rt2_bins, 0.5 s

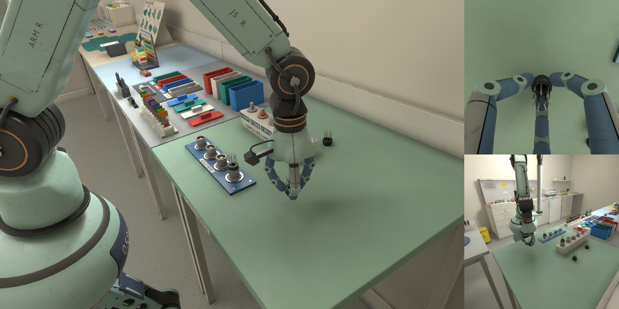R 449 -68 64, 1 0 -100, 22 97 0, 23, tips 0 -19 146, 17 10 146, -17 10 146. Base. Camera 259 -559 497, 13 83 -54, 97 -22 -11

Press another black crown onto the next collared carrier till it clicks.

0 87 205 159 128 128 128 241 128 130 126 126 126 126 130 125 126 128 128 128
